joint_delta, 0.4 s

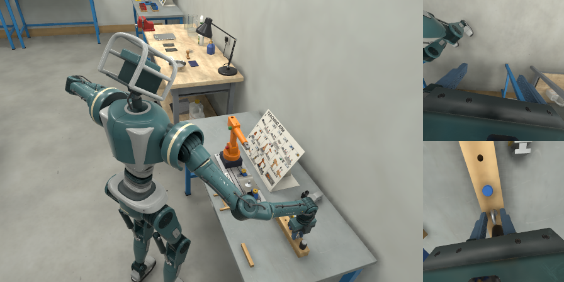R joints -4 59 11 55 60 -77 90, 286 -683 818, 1 -1 -100, 81 -58 1, 29. L joints 71 85 -96 129 72 -71 2, 300 344 930, 0 0 -100, 71 70 0, 110. Torso joints 483. Base. Camera -594 -762 1956, 65 43 -62, 58 -81 5

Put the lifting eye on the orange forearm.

R499501501501501499500471 B500500500
